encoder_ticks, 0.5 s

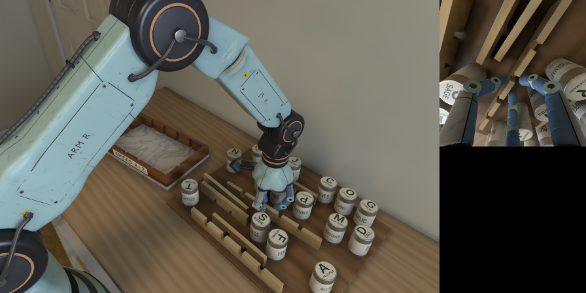R joints 9 38 99 1 39 -15, 512 -86 42, 0 0 -100, 100 8 0, 27, tips 0 -21 147, 18 11 147, -18 11 147. Torso joints 317. Base. Camera 26 -410 678, 54 57 -62, 73 -69 1
2156,2478,3173,2061,2490,1877,27,0,-21,147,18,11,147,-18,11,147,317,0,0,2048

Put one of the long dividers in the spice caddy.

2156,2478,3173,2061,2489,1877,14,0,-13,147,13,7,147,-13,7,147,317,0,0,2048
